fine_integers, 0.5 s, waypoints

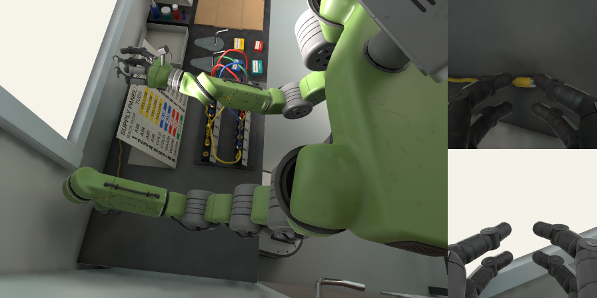R 596 -114 1155, 99 -6 9, -3 -96 -29, 22, tips 18 -19 147, 18 19 146, -18 19 146, -18 -19 147. L 583 223 850, 5 -7 -100, -39 92 -8, 21, tips 18 19 147, 18 -18 147, -18 -19 147, -18 19 146. Base. Camera 205 334 1776, 7 -38 -92, -97 -24 3
59641,-11366,115469,-19764,3609,-21847,2230,1833,-1894,14662,1842,1936,14624,-1842,1887,14642,-1842,-1906,14653,58288,22337,85012,-6218,30445,-1210,2149,1830,1918,14699,1842,-1831,14720,-1842,-1857,14672,-1842,1878,14646,0,0,0

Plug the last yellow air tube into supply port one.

59639,-11367,115466,-19764,3607,-21848,2292,1833,-1950,14662,1842,1949,14596,-1842,1887,14646,-1842,-1857,14654,58490,21653,84998,-14892,27654,-1085,2267,1830,1937,14697,1842,-1939,14621,-1842,-1843,14669,-1842,1935,14676,12,6,0
